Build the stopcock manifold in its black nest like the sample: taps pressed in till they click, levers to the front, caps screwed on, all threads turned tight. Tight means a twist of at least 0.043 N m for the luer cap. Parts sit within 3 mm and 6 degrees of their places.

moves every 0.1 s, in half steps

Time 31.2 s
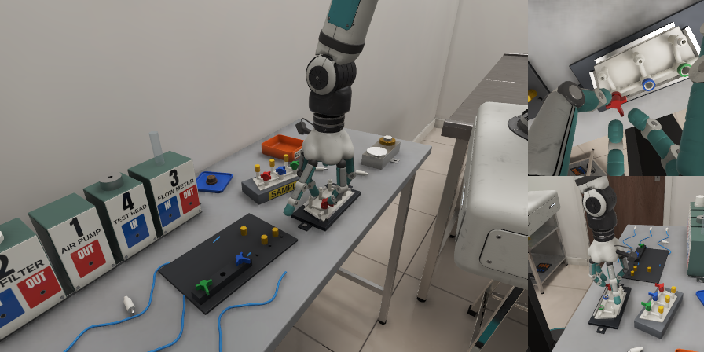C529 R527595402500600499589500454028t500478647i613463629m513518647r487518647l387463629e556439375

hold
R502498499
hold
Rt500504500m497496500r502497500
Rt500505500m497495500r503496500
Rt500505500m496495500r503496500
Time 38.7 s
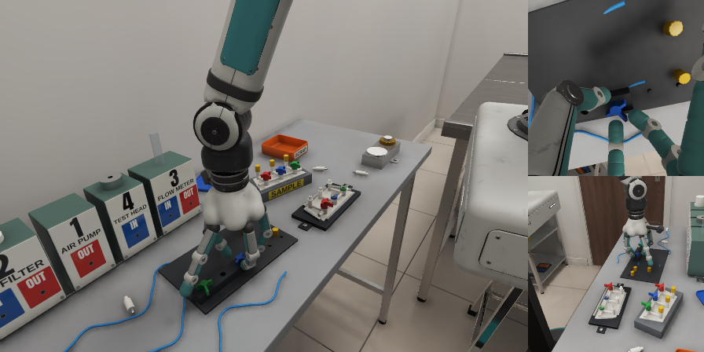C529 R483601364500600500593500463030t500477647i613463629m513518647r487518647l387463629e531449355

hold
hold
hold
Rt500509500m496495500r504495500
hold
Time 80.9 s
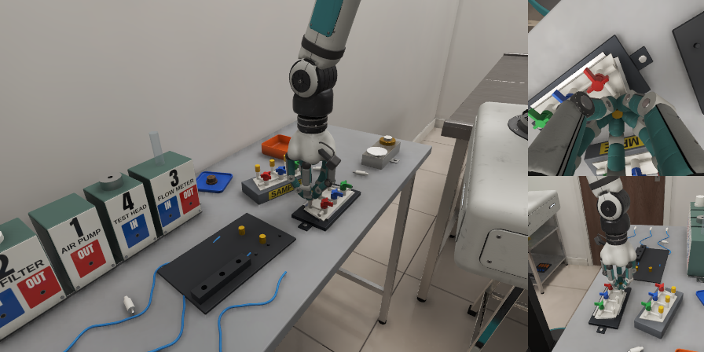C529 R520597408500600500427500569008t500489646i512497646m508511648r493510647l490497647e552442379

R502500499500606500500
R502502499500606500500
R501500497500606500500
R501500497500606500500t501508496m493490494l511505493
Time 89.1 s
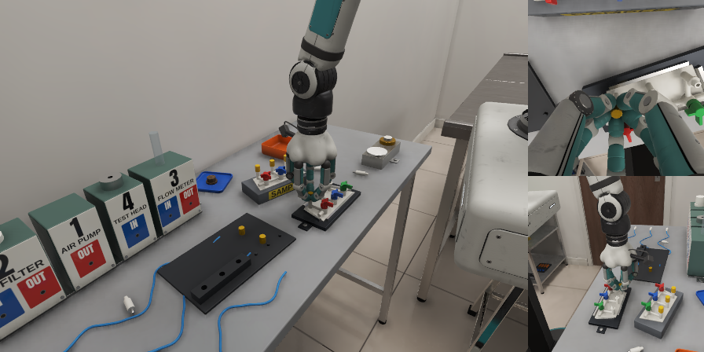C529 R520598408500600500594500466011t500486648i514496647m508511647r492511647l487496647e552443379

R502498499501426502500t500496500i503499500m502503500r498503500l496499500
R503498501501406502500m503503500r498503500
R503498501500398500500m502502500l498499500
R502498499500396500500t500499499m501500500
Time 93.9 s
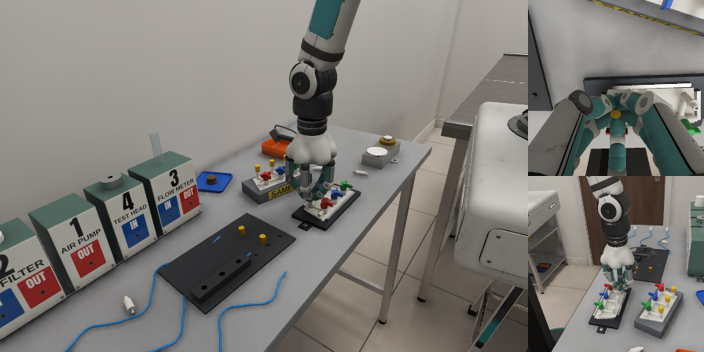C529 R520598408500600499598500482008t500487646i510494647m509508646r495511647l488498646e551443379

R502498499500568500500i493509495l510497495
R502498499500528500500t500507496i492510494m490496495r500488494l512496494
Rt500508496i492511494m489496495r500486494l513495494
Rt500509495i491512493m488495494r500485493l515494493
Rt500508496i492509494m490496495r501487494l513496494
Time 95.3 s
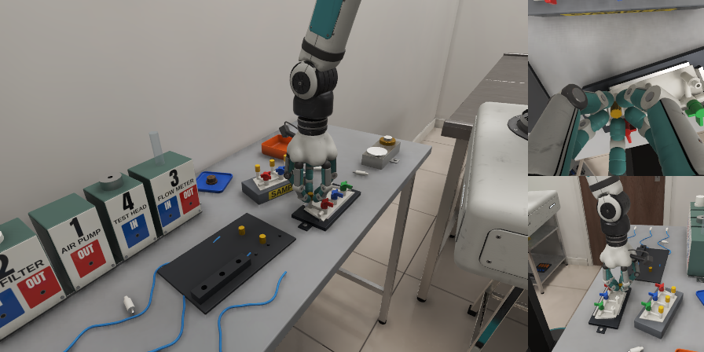C529 R520598408500600500593500462020t500482646i516493646m512513646r491516646l483496646e552443379

R502498499i502501501m499502501
R502496499i501501500l500498500
R502492499m499501500l500499500
hold
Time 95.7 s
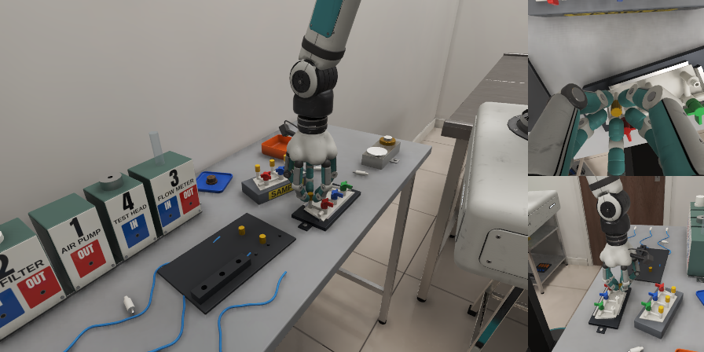C529 R520597408500600500593500462022t500481647i518494647m511515646r489516647l482494647e552442379

hold
hold
R503490501t500498500i502500500m501501500r499501499l498499500
R502480499
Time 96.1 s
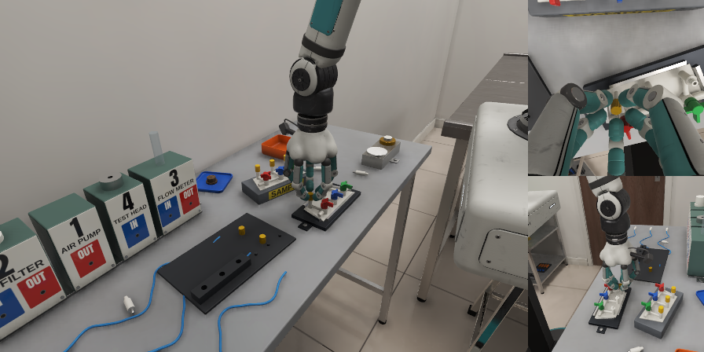C529 R520596408500600500593500462023t500480647i518494646m511516646r489516646l481494646e552442379

R502466499t500499500r499501500
R501458497500496500500
R496462495500478500500
R488472487500452500500
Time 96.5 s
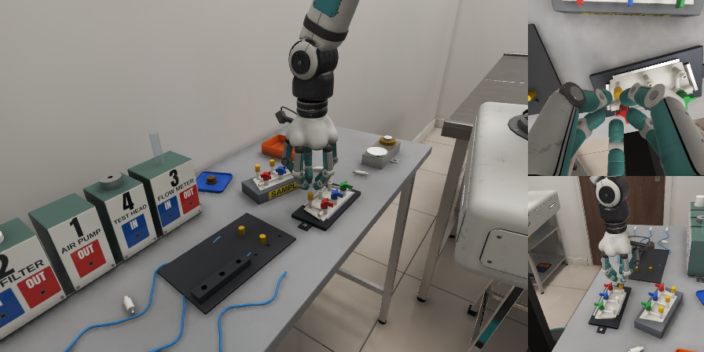C529 R519588407500600500596500473025t500480647i519494647m512516646r488517647l480494647e557438374

R478480478500424500500
R469482470500402500500
R465488463500392500500
R464492459500390500500
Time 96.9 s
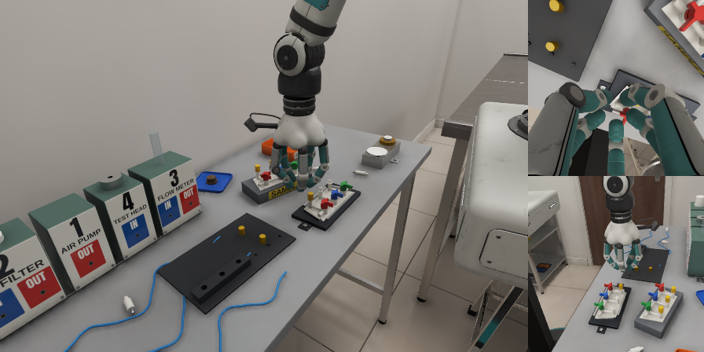C529 R512585400500600500589500545025t500480647i519494647m512516646r488517647l480494647e556436369

R464498459498390501500
R462500460498390501500
R462504460498390501500
R464508459500390500500
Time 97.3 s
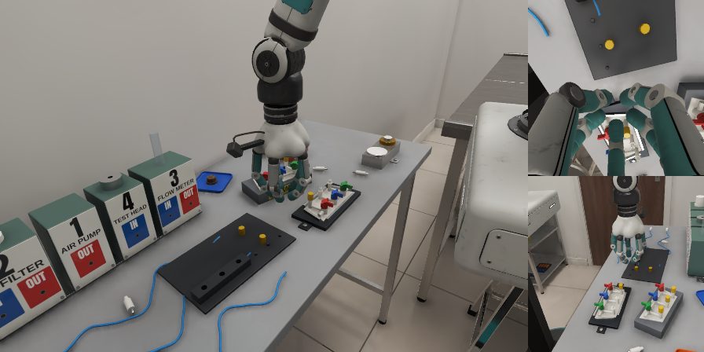C529 R503586391501600500526500597025t500480647i519494647m512516646r488517647l480494647e551437365

R464514461500390500500
R465516463498390501500
R471522469498390501500
R478526476499392503500
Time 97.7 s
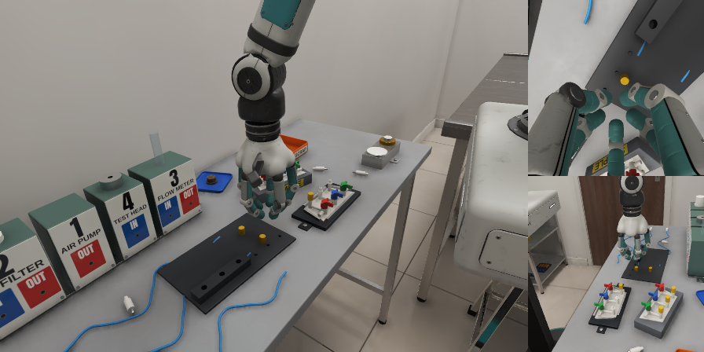C529 R496591383501600500446500584025t500480647i519494647m512516646r488517647l480494647e545440363

R486526483498398501500
R493522490500410500500
R499516496501434502500
R502510499501456502500
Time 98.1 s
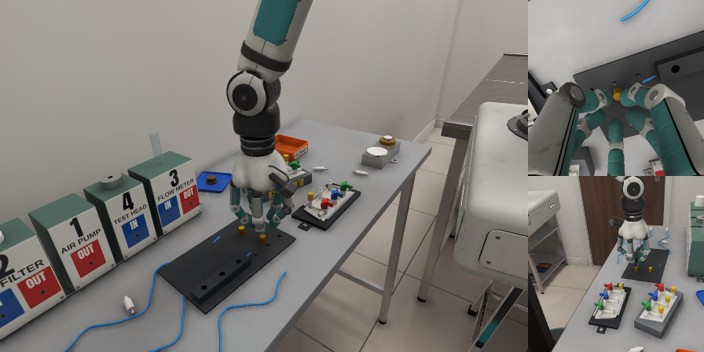C529 R494595381500600501408500540025t500480647i519494647m512516646r488517647l480494647e540443363

R502504499500478500500
hold
hold
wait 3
R503498503
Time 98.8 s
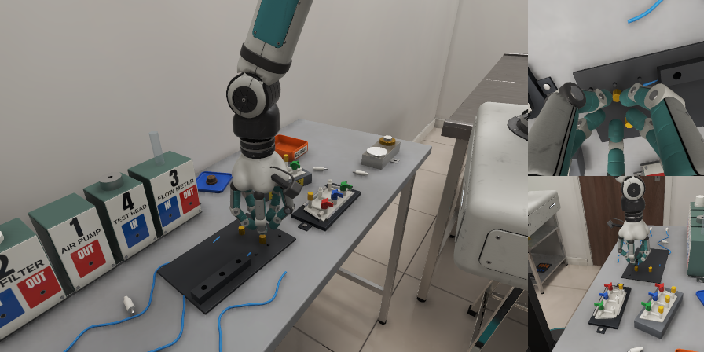C529 R494596381501600501406500534025t500480647i519494647m512516646r488517647l480494647e539444363

hold
hold
hold
R501510502
R501520502
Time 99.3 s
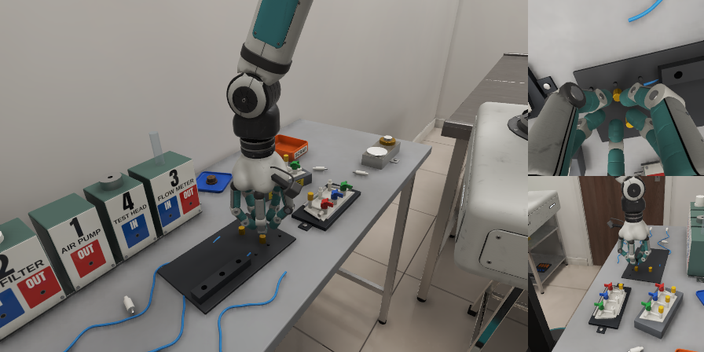C529 R494597382501600501406500534025t500480647i519494647m512516646r488517647l480494647e539445363

R499528503
R499528503
R501526502
R502520499
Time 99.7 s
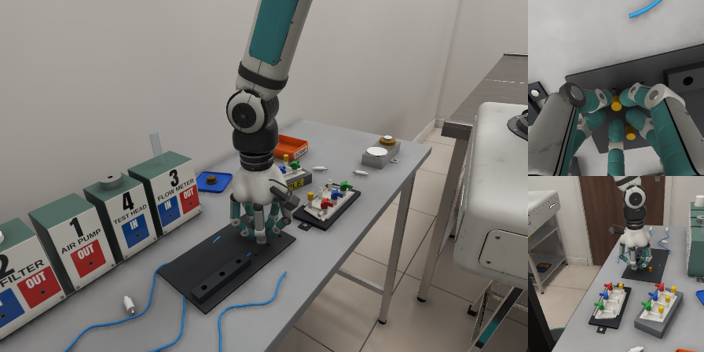C529 R493603382501600501406500534025t500480647i519494647m512516646r488517647l480494647e534449365

R502514499
R503508501
R503504501
hold
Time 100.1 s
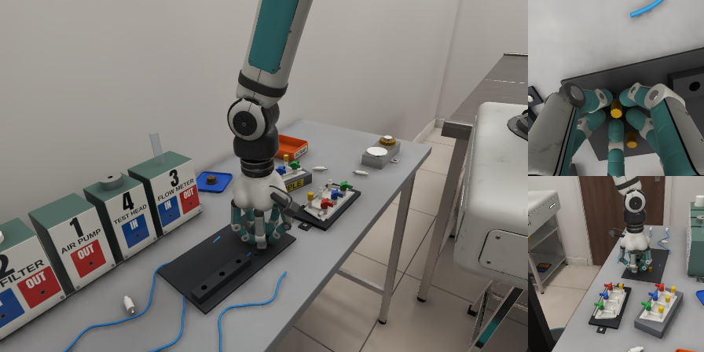C529 R493606382501600501406500534025t500480646i519494647m512516646r488517647l480494647e533450366

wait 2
Rt500503500i497501500m498498500r502497500l503501500
Rt500505500i495502500m497496500r503496500l505502500
Rt500505500r503496500
Rt500505500i495502500m497496500r503495500l505502500
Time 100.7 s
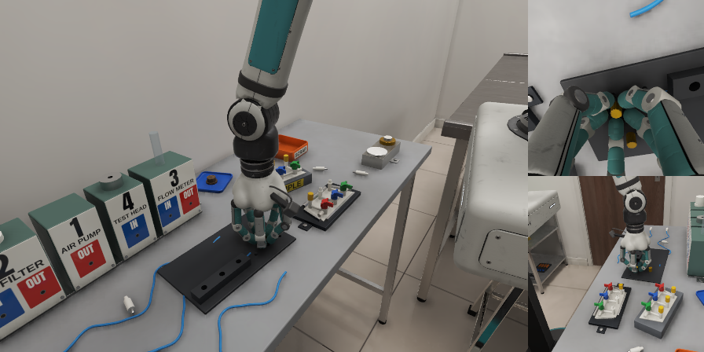C529 R493606382501600501406500534017t500484647i516495647m509513646r490514647l484495647e533450366

Rt500505500i495501500m497496500r503495500l505501500
Rt500500499i495501500m497496500r503495500l505501500
Rt500499500i494502500m497496500r504495500l506502500
Rt500504499i496501498m498497499r503497498l504501498
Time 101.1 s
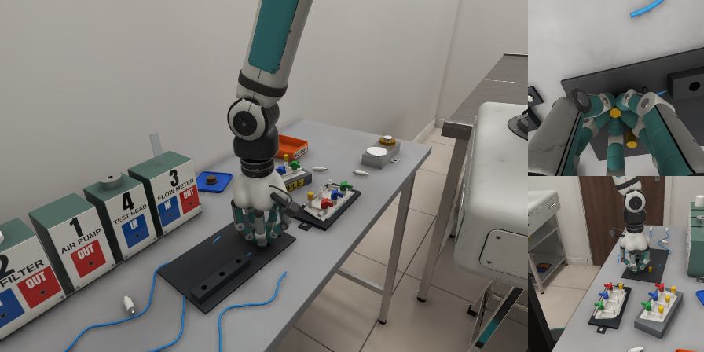C529 R493605382501600501406500534011t500485647i512496648m507510647r492510648l488496648e533450366

Rt500508497i492503494m496494495r505494494l508503494
Rt500511495i488505491m493490492r508490491l512505491
R502496499t500511494i487505491m493490492l513505492
R502488499t500508496i489504494m494492495r506492495l510504494
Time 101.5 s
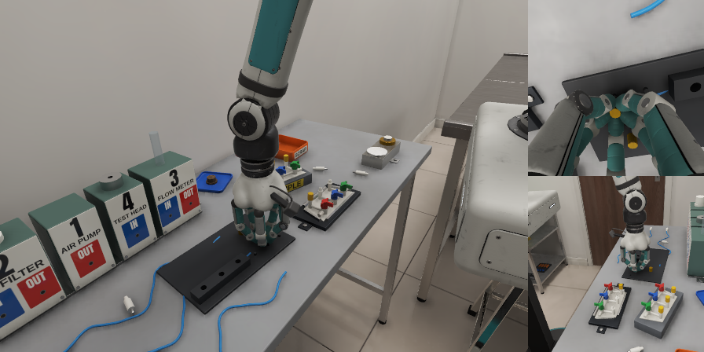C529 R493605382501600501406500534008t500487647i512496647m507509646r493509646l488496647e533450366

R503476501t500507496i491503495m495494495r505493495l508503495
R503466501
R506458505500488500500r505493495
R514452510500464500500
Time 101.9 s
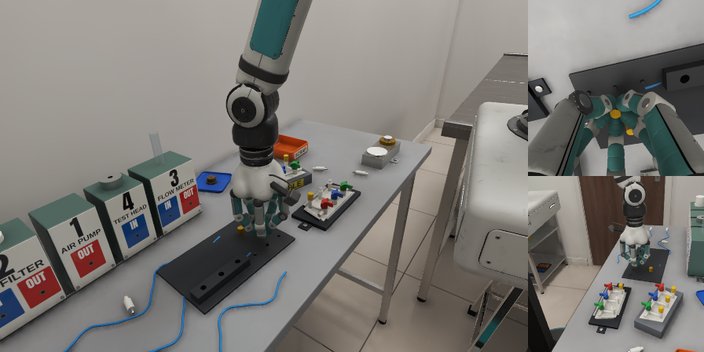C529 R493599382501600501405500531008t500487647i512496647m507510646r493510646l488496646e537446364

R524452524500442500500
R537460537500426500500
R546466544500416500500t500508495i489503493m494491494r506491494l510503494
R552474551500416500500t500509495i488504493m493491494r507490493l511503494
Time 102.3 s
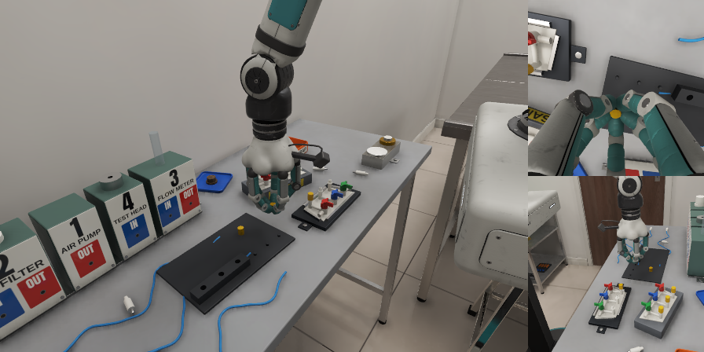C529 R500590389500600501402500479008t500488646i512496647m507510646r493510646l488496646e547440365

R555482554499418498500m493490493l512503493
R556486556499418498500t500509495
R556492556500420500500l512504493
R556498556502420499500
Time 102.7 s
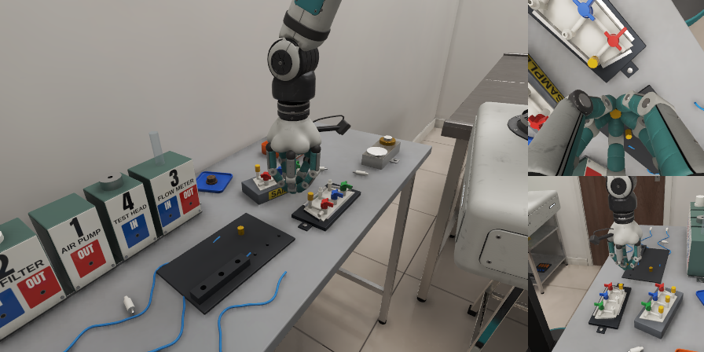C529 R512587401500600500432500427008t500488646i512497646m507510646r493510646l488496646e554437370

R554502552502420499500
R551506547500418500500
R548510546500416500500
R542516539502412499500
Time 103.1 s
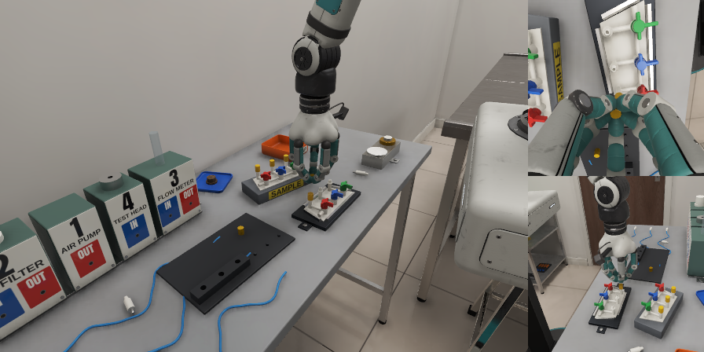C529 R522589412499600499487499401008t500488646i512497646m507510646r493510646l488497646e558438376

R534522533502412499500
R521522521502430499500
R511516509500454500500
R505508503500476500500
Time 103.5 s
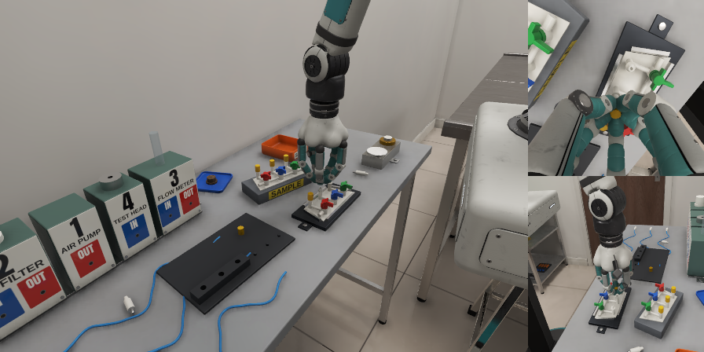C529 R527593417500600500538500408008t500488646i512497646m507510646r493510646l488497646e558440381

Ri490503494m494492494r506492494l509503495
Rt500508496i492503496m495493496r505493496l507503496
hold
hold
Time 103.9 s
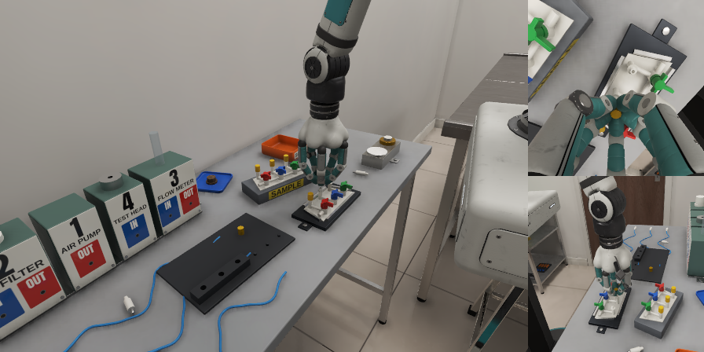C529 R527594417500600500541500409008t500488646i512497647m507510646r493510647l488497646e558441381

Rt500507496m494492495r505492495
R501498497
hold
hold
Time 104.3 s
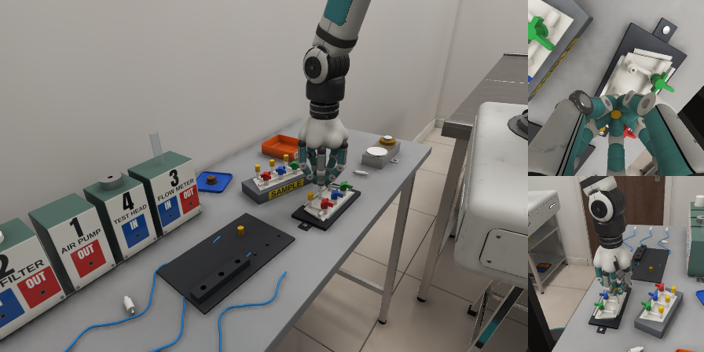C529 R527593417500600500541500409008t500488646i512497647m507510647r493510647l488497646e558440381

hold
R500502500
R500504500
R501506502
R503508501
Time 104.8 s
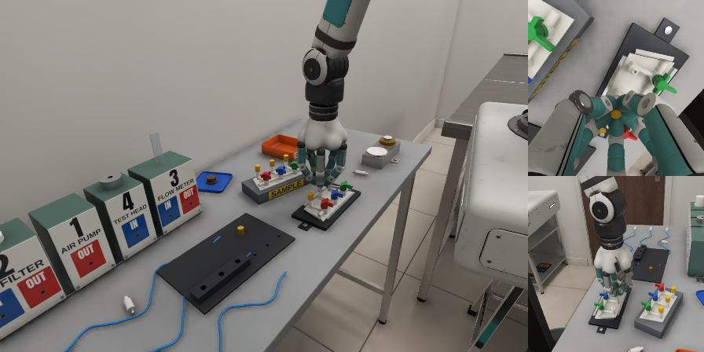C529 R527595417500600500541500409008t500488646i512497647m507510647r493510647l488497646e557441382

R502510499
R502508499
R502508499
R502508499
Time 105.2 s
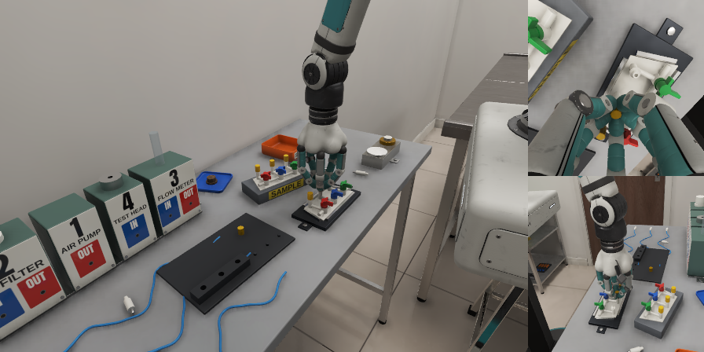C529 R527597417500600500541500409008t500488646i512497647m506510646r493510647l488497646e556443383

R502506499
R502498499t500508496i491503495m493491494r507491494l508502496
Rm493490493
Rt500509495
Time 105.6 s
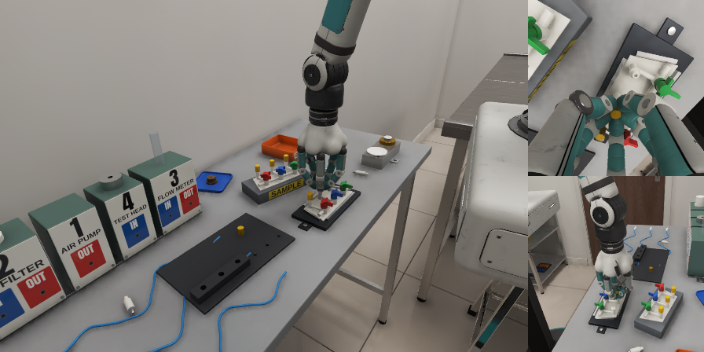C529 R527597417500600500541500409008t500488646i512497647m506510646r493510647l488497646e556443383

Rl508503496
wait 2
R502500499500542500500t500507496i492502496m494491494r506492495l507502497
R502500499500586500500
R502500499500600500500t500508496i491503495m493491493r506491494l508502496
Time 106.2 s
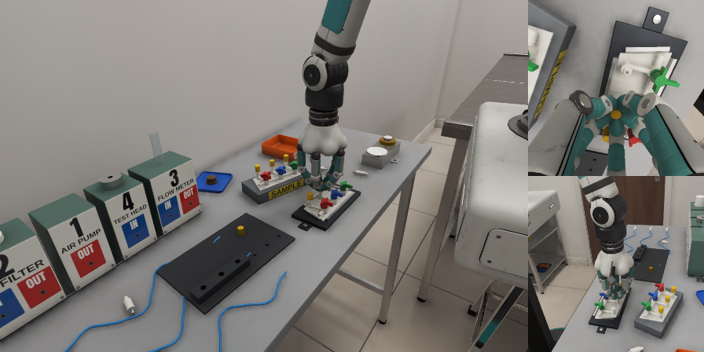C529 R527597417500600500511500401008t500488646i512497647m506510647r493510647l488497647e556443383

R502500499500600500500t500509495i490503494m493490492r507490493l509503495
R502500499500602500500t500510494i489504493m492489491r508489492l510503494
R502500499500602500500m492489492
R502500499500602500500r507489493
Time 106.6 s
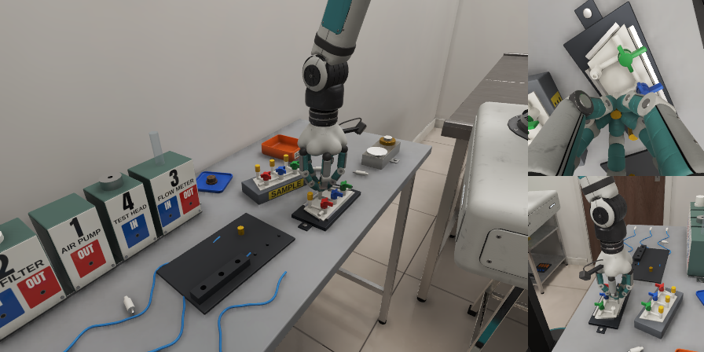C529 R527597417500600500439500421008t500488646i511497646m506510646r494510647l488497647e556443383

R502500499500602500500m493490493r507490493
R502500499500600500500
R502500499500600500500
R502500499500602500500
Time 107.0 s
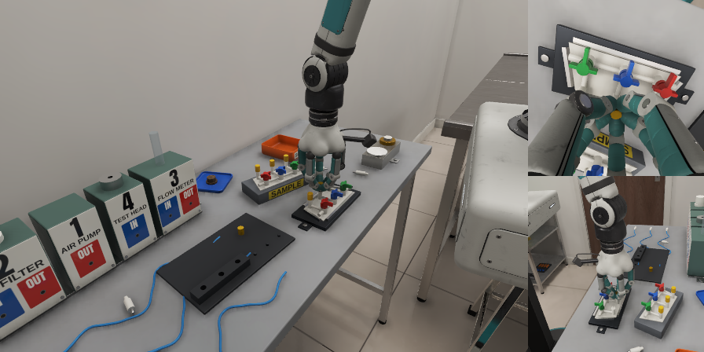C529 R527597417500600500401500485008t500489646i511497646m507510646r494510647l488498646e556443383

R500500500500602500500
R500500500500604500500
R502500499500606500500i490504494m492489492r507489493
R502500499500606500500
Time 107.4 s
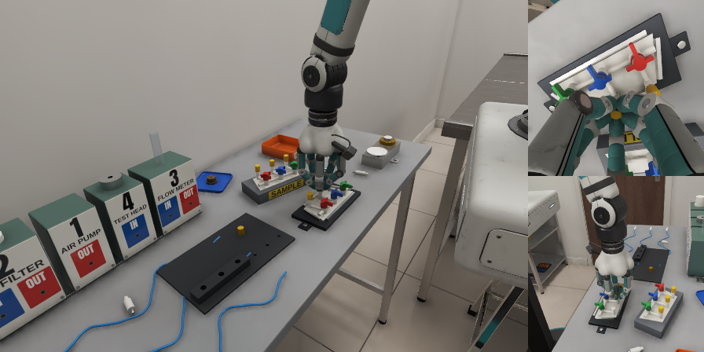C529 R527597417501600500419501559008t500489646i511497646m506510646r493510647l488497646e556443383

R503500501500606500500
R503500501500606500500
R502500499501606502500
R502500499501606502500
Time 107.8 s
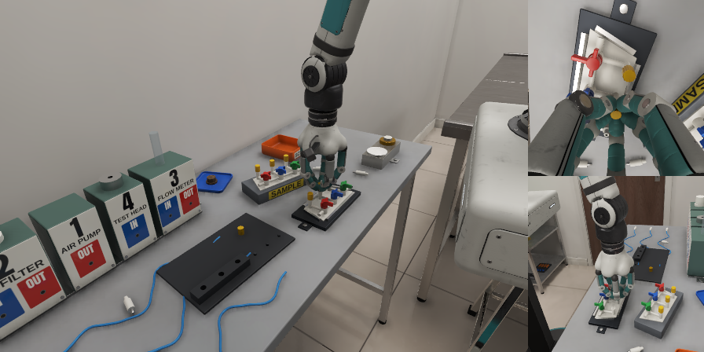C529 R527597417501600500486500599008t500489646i511498646m506510646r493510647l488497647e556443384

R502500499500606500500
R501500502500606500500
R503500501500606500500
R502500499500606500500
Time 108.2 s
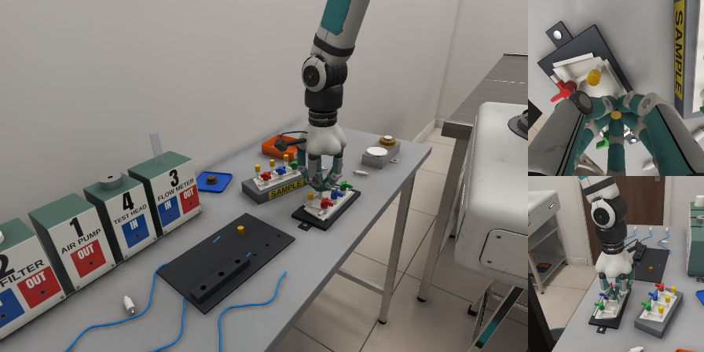C529 R527598417500600499562500579008t500488646i511498646m506510646r493510647l488497647e556443384

R502500499500606500500
R502500499500606500500
R502500499500606500500
R502500499502606499500
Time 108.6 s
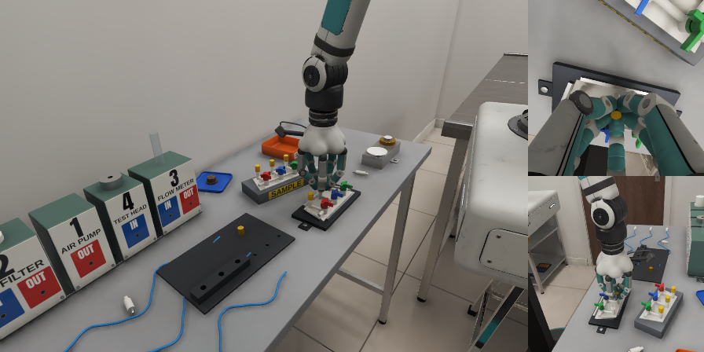C529 R527598417500600499599500510008t500489646i512498646m506510646r493510647l488498647e556443384

R502500499502606499500
R502500499500600500500
R502500499501566502500
hold
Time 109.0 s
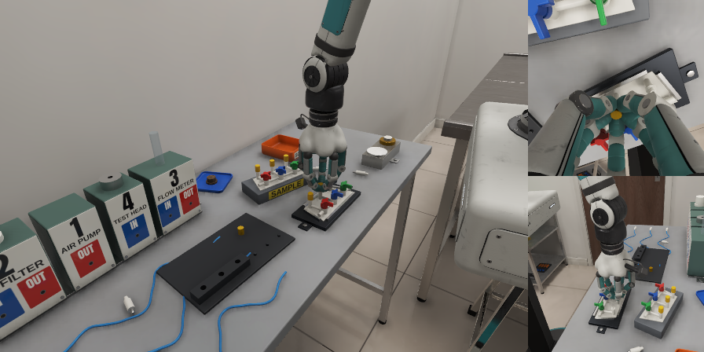C529 R527598417500600500584500446008t500489646i512498646m506510646r493510647l488498646e556443384

R502500499500504500500i491503495m492490493l510502495
hold
Rt500508495i492502496m493492494r506491494l508502496
R502500499500496500500t500503499i497501499m498497498r502497498l503501499
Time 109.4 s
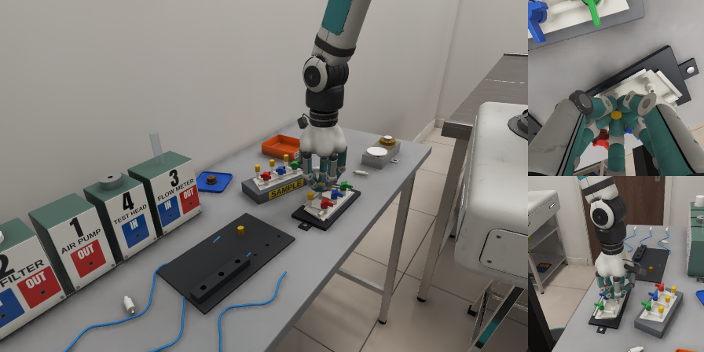C529 R527598417500600500583500444008t500489646i512498646m506511646r493510647l488497647e556443384

R502500499500494500500t500499500i501500500m501500500r500501500l499500500
R502500499500494500500
R502500499500490500500t500499500m500500499r499500500
R502498499500474500500i501500500m500500499r499500500l499500500
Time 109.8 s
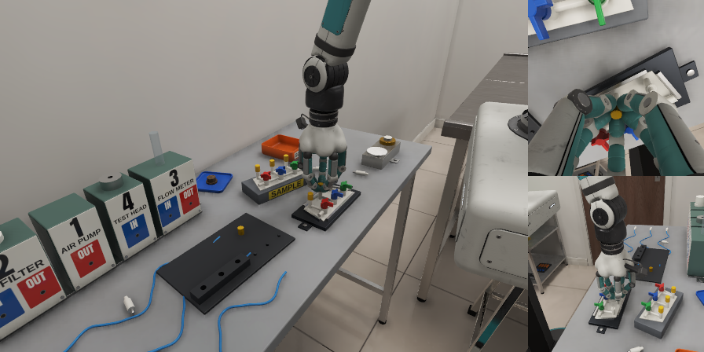C529 R527598417500600500586500448011t500487646i513497647m507512647r492512647l487497647e556443384

R502498499500454500500t500497500i502499500m502502500r499502500l497499500
R502498499500430500500i503499499r499503499l497499499
R502498499500410500500
R502498499501400502500i502499500r499501500l499499500
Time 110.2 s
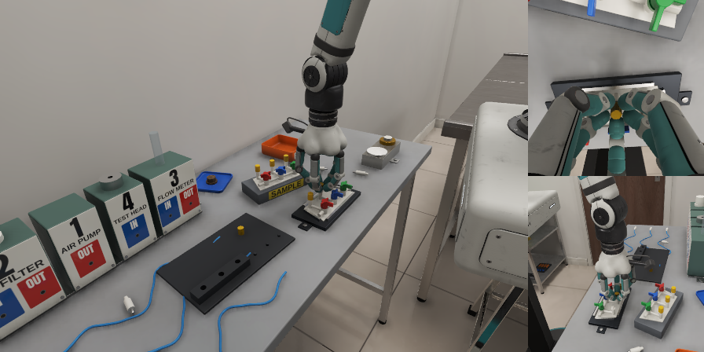C529 R527598417500600499600500496016t500484646i515497646m509514646r491514646l484496646e556443384

R502498499501398502500i501498501r499500500
R502498499500396500500t500499500
R502500499500392500500m501500500l500499500
R502500499500392500500
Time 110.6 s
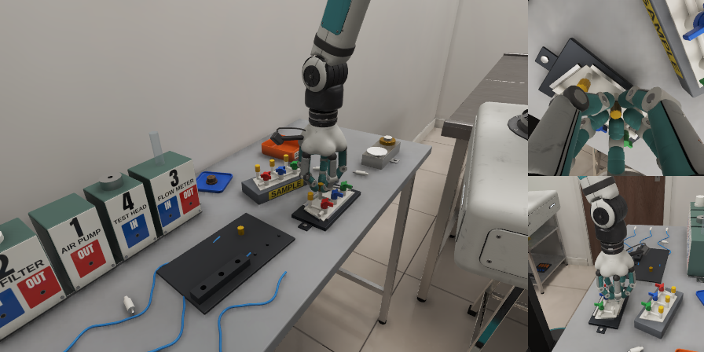C529 R527598417500600500573500568017t500483646i517495647m509514647r490514647l484495646e556443384

R502498499500392500500
R502498499500392500500
R502498499500392500500
R502500499500394500500
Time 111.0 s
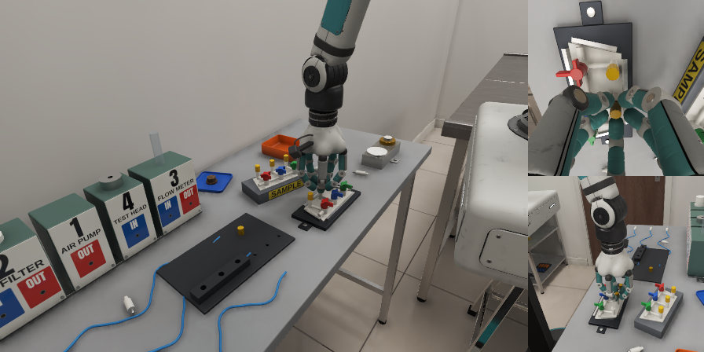C529 R527598417500600500500500600018t500483646i517495647m510514647r490514647l484495646e556443384

R502498499500396500500
R502498499500398500500
R502498499500398500500
R502500499500396500500
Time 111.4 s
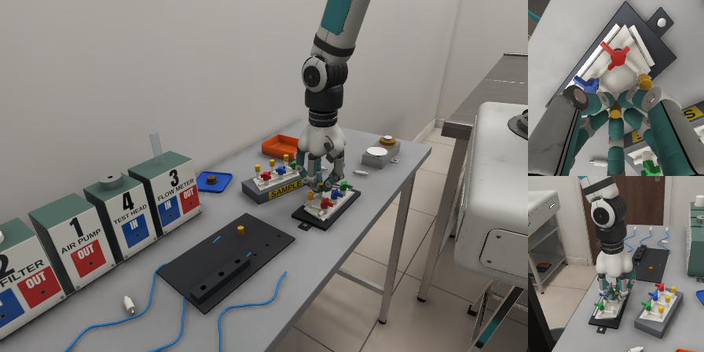C529 R527598417500600500430500571018t500483646i517495647m510514647r490514647l484495646e556443384

R502500499500396500500
R502498499500398500500
R502498499500398500500
R502498499500414500500
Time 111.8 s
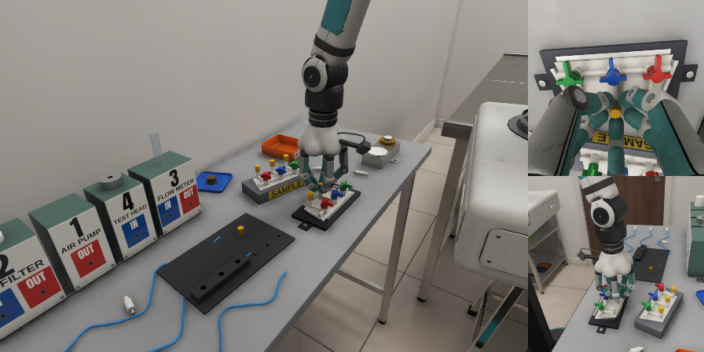C529 R527598417500600500400500501018t500483646i517495647m510514647r490514647l484495646e556443384

R503498501500454500500
R503498501500486500500
hold
hold
